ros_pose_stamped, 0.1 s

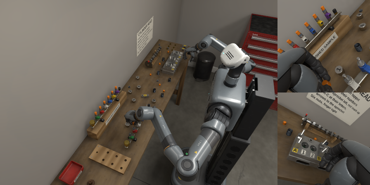R 341 -522 161, 1 1 -100, 92 -40 0, 36, tips 17 21 123, 26 73 125, 6 73 124, -13 40 66. L 534 231 130, 0 -1 -100, -95 32 -1, 5, tips 17 -32 123, 24 -56 125, 6 -52 124, -13 -42 57. Base. Camera 211 963 1194, 26 -66 -71, -93 -36 0
right_pose: {position: {x: 0.3412, y: -0.5219, z: 0.1606}, orientation: {x: -0.836, y: -0.548, z: -0.006, w: 0.004}}
right_gripper: {position: 0.0362}
right_thumb: {thumb_x: 0.0166, thumb_y: 0.0205, thumb_z: 0.1234}
right_index: {index_x: 0.0259, index_y: 0.0731, index_z: 0.1247}
right_middle: {middle_x: 0.0056, middle_y: 0.0734, middle_z: 0.1244}
right_ring: {ring_x: -0.0131, ring_y: 0.0402, ring_z: 0.0665}
left_pose: {position: {x: 0.5342, y: 0.2309, z: 0.1301}, orientation: {x: 0.582, y: -0.813, z: 0.006, w: 0.002}}
left_gripper: {position: 0.0051}
left_thumb: {thumb_x: 0.0170, thumb_y: -0.0322, thumb_z: 0.1235}
left_index: {index_x: 0.0242, index_y: -0.0555, index_z: 0.1247}
left_middle: {middle_x: 0.0056, middle_y: -0.0519, middle_z: 0.1243}
left_ring: {ring_x: -0.0135, ring_y: -0.0419, ring_z: 0.0567}
base: {forward: 0.0000, left: 0.0000, turn_left: 0.000}

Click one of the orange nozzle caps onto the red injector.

right_pose: {position: {x: 0.3418, y: -0.5224, z: 0.1601}, orientation: {x: -0.836, y: -0.548, z: -0.006, w: 0.004}}
right_thumb: {thumb_x: 0.0165, thumb_y: 0.0200, thumb_z: 0.1235}
right_index: {index_x: 0.0257, index_y: 0.0725, index_z: 0.1247}
right_middle: {middle_x: 0.0056, middle_y: 0.0740, middle_z: 0.1244}
right_ring: {ring_x: -0.0132, ring_y: 0.0401, ring_z: 0.0666}
left_pose: {position: {x: 0.5315, y: 0.2354, z: 0.1284}, orientation: {x: 0.583, y: -0.813, z: 0.002, w: -0.001}}
left_gripper: {position: 0.0000}
left_thumb: {thumb_x: 0.0186, thumb_y: -0.0459, thumb_z: 0.1193}
left_index: {index_x: 0.0233, index_y: -0.0470, index_z: 0.1215}
left_middle: {middle_x: 0.0056, middle_y: -0.0449, middle_z: 0.1206}
left_ring: {ring_x: -0.0132, ring_y: -0.0411, ring_z: 0.0571}
base: {forward: 0.0000, left: 0.0000, turn_left: -0.001}
